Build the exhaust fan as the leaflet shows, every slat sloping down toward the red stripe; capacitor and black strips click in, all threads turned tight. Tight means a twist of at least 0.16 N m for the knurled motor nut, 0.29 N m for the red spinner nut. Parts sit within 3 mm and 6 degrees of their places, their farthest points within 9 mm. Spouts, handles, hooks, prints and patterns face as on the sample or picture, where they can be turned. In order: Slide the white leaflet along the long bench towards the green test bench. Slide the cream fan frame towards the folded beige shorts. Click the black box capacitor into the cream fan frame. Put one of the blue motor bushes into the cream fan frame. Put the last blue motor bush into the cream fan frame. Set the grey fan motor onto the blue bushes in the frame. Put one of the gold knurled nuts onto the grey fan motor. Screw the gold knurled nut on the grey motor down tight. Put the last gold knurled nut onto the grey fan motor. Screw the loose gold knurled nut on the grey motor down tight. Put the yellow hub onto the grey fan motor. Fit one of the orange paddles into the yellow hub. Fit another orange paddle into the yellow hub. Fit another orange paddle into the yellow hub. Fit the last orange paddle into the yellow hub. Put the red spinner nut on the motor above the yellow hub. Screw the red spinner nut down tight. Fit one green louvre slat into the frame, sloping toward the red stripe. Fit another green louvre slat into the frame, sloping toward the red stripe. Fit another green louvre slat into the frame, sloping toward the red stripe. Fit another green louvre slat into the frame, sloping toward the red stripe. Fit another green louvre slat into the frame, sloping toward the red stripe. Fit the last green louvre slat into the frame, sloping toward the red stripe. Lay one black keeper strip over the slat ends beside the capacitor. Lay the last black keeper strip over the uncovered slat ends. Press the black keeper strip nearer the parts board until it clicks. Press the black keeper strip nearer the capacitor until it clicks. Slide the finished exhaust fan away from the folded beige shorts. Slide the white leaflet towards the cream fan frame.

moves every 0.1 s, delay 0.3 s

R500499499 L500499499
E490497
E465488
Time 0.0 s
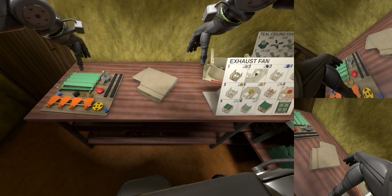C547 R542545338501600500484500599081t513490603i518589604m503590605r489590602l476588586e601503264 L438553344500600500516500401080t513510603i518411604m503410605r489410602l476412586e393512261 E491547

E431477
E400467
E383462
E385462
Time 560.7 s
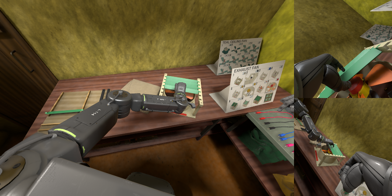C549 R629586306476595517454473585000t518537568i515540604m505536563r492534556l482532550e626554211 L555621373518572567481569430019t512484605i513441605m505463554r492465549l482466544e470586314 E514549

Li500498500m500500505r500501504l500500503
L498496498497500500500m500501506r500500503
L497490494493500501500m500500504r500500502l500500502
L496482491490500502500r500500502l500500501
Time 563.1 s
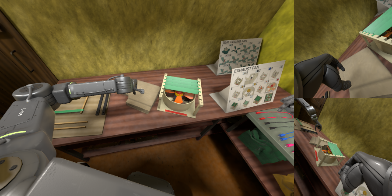C549 R629586306476595517454473585000t518537568i515540604m505536563r492534556l482532550e626554211 L478615363503598518489518402018t513482605i513439606m505463562r492466555l482467550e404571307 E514549

L423513494490496501500
L424513493490496501500
L424513493489496501500
L424513493489496500500
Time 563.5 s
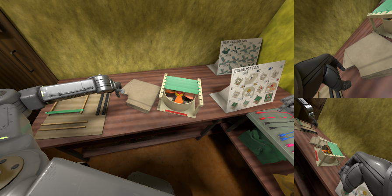C549 R629585306476595517454473585000t518537568i515540604m505536563r492534556l482532550e627554211 L453620360501600506493506400018t513482605i513439606m505463562r492466555l482467550e389566294 E514549

L424513494489496500500
L423513494490496500500
L423513493490496501500
L424513493490496501500
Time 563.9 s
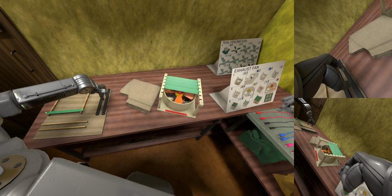C549 R629585306476595517454473585000t518537568i515540604m505536563r492534556l482532550e627554211 L428624358500600494498494400018t513482605i513439606m505463562r492466555l482467550e380562282 E514549

L424513493490496500500
L424513493490496500500
L424513494490497500500
L425513493490497500500
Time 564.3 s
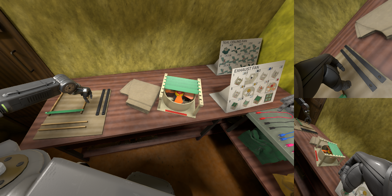C549 R629585306476595517454473585000t518537568i515540604m505536563r492534556l482532550e627554211 L404629356501598482502482402018t513482605i513439606m505463562r492466555l482467550e377558275 E514549

L427513493490497500500
L433513493491497500500
L443514493492497500500
L458514493494498500500
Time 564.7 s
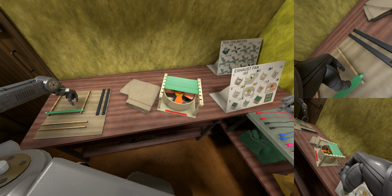C549 R629585306476595517454473585000t518537568i515540604m505536563r492534556l482532550e627554211 L379633354503596471506471405018t513482605i513439606m505463562r492466555l482467550e377558274 E514549

L475514493
L488512494
hold
L499503498500500501500
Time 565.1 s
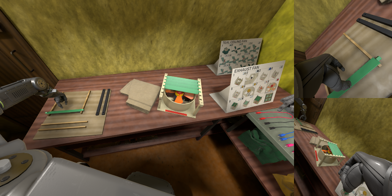C549 R629585306476596517454473585000t518537568i515540604m505536563r492534556l482532550e627554211 L363637352505593463508463407018t513482605i513439606m505463562r492466555l482467550e379562279 E514549

hold
hold
hold
L500499499
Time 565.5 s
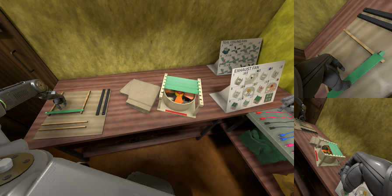C549 R629585306476596517454473585000t518537568i515540604m505536563r492534556l482532550e627554211 L359640351504592462509462408018t513482605i513439606m505463562r492466555l482467550e380564280 E514549

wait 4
L501500499
hold
hold
L501499499
hold
hold
hold
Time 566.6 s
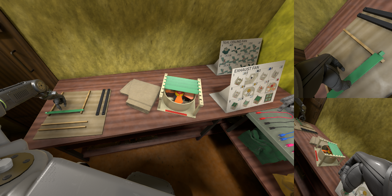C549 R629585306476596517454473585000t518537568i515540604m505536563r492534556l482532550e627554211 L359641351504592462509462408018t513482605i513439606m505463562r492466555l482467550e380564280 E514549

L501504496
L501509494
L501513492499500500500
L501514492
L501513492
L501511493
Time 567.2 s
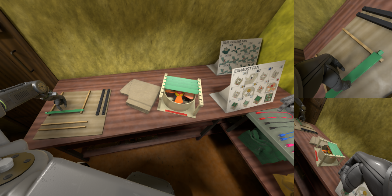C549 R629585306476596517454473585000t518537568i515540604m505536563r492534556l482532550e627554211 L360642350504592462509462408018t513482605i513439606m505463562r492466555l482467550e380564280 E514549

L500507495
hold
hold
hold
